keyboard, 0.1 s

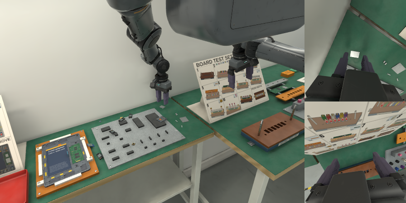R 393 413 881, 18 98 10, 89 -20 42, 94. L 25 554 977, 0 100 1, 74 0 -67, 38. Base. Camera 587, -3 49 87, 100 6 0

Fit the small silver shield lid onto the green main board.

L> w1
